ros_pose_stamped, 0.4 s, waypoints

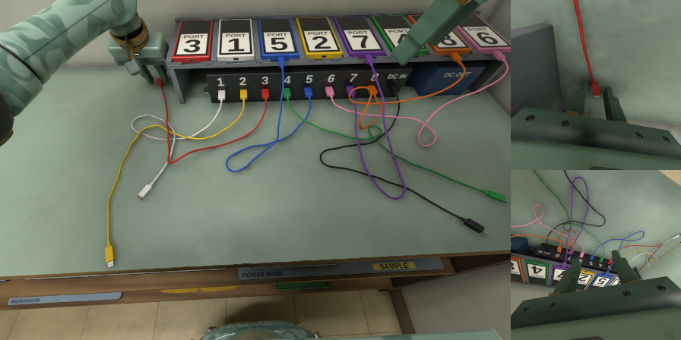R 463 -211 1072, 22 15 -96, -56 83 0, 55. L 735 221 836, 25 -2 -97, 5 100 -1, 29. Base. Head -3 57. Camera 198 -4 1223, 54 -3 -84, -5 -100 0
right_pose: {position: {x: 0.4629, y: -0.2108, z: 1.0715}, orientation: {x: -0.293, y: 0.947, z: 0.039, w: 0.129}}
right_gripper: {position: 0.0553}
left_pose: {position: {x: 0.7355, y: 0.2209, z: 0.8365}, orientation: {x: 0.027, y: 0.991, z: -0.006, w: 0.128}}
left_gripper: {position: 0.0293}
base: {forward: 0.0000, left: 0.0000, turn_left: 0.000}
head: {pan: -0.049, tilt: 0.999}

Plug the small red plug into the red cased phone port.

right_pose: {position: {x: 0.4625, y: -0.2107, z: 1.0718}, orientation: {x: -0.293, y: 0.947, z: 0.039, w: 0.129}}
left_pose: {position: {x: 0.7372, y: 0.2207, z: 0.8315}, orientation: {x: 0.028, y: 0.991, z: -0.001, w: 0.133}}
left_gripper: {position: 0.0003}
base: {forward: 0.0001, left: 0.0000, turn_left: 0.000}
head: {pan: -0.048, tilt: 0.998}
